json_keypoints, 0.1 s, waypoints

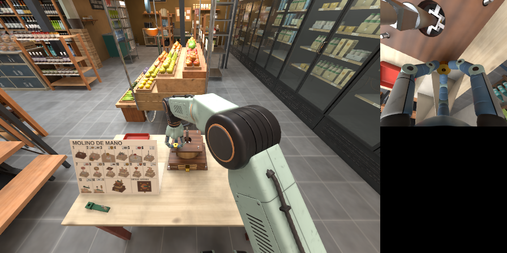R 514 288 185, 0 3 -100, -100 1 0, 21, tips 0 -18 145, 16 10 145, -17 10 146. Base. Head 0 41. Camera 59 210 717, 75 0 -66, 0 -100 0
{"arm": {"points": [514.0, 283.6, 304.7, 534.5, 287.3, 184.8, 493.1, 287.7, 184.8], "thumb": [0.0, -17.8, 145.0], "index": [15.7, 10.1, 145.0], "middle": [-17.1, 9.7, 146.2]}, "base": [0.0, 0.0, 0.000], "head": [-0.001, 0.722]}

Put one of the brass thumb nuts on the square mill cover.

{"arm": {"points": [514.0, 283.6, 300.8, 527.6, 287.4, 180.8, 500.0, 287.6, 180.9], "thumb": [-1.0, 7.0, 130.1], "index": [-15.2, -5.2, 122.1], "middle": [18.9, -11.3, 117.2]}, "base": [0.0, 0.4, 0.000], "head": [-0.010, 0.725]}
